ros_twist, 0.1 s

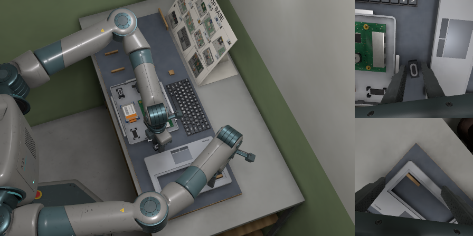R 770 -36 969, 0 0 -100, -65 -76 0, 128. L 553 131 873, 0 1 -100, 45 -89 -1, 34. Base. Camera 525 -632 2510, 6 47 -88, 99 -11 1

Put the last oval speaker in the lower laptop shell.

right_twist: {linear: {x: 0.000, y: 0.000, z: 0.000}, angular: {x: 0.00, y: 0.00, z: 0.00}}
right_gripper: {position: 0.128}
left_twist: {linear: {x: 0.000, y: 0.000, z: 0.000}, angular: {x: -0.02, y: -0.03, z: 0.00}}
left_gripper: {position: 0.034}
cmd_vel: {linear: {x: 0.000, y: 0.000}, angular: {z: 0.00}}
